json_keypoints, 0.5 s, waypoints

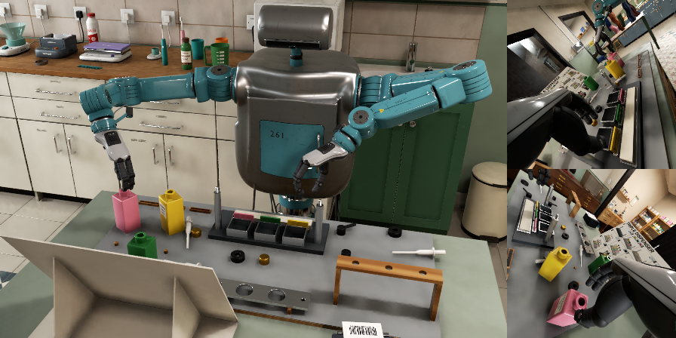R 518 -384 159, -1 1 -100, 72 69 0, 47, tips 15 15 124, 24 76 125, 7 79 125. L 419 94 145, 16 -19 -97, -64 72 -25, 33, tips 15 -23 124, 23 -71 125, 6 -71 125. Base. Camera 1622 247 834, -86 -21 -46, -24 97 0
{"right": {"points": [518.6, -384.7, 279.4, 493.3, -406.8, 159.4, 541.8, -360.6, 159.3], "thumb": [15.3, 15.3, 124.4], "index": [24.0, 76.1, 125.4], "middle": [6.5, 78.5, 125.2]}, "left": {"points": [399.7, 116.7, 260.9, 402.2, 113.3, 138.1, 436.1, 75.1, 151.2], "thumb": [15.1, -23.2, 124.1], "index": [23.4, -70.6, 125.2], "middle": [6.5, -71.2, 125.3]}, "base": [0.0, 0.0, 0.000]}

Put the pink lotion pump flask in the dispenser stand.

{"right": {"points": [519.0, -386.4, 277.4, 495.9, -407.2, 157.3, 541.3, -364.4, 157.4], "thumb": [15.3, 17.9, 124.4], "index": [24.0, 74.9, 125.4], "middle": [6.5, 75.5, 125.1]}, "left": {"points": [445.6, 266.1, 342.0, 433.1, 278.7, 220.4, 469.8, 240.4, 224.3], "thumb": [15.1, -22.3, 124.1], "index": [23.4, -70.9, 125.2], "middle": [6.5, -70.8, 125.3]}}
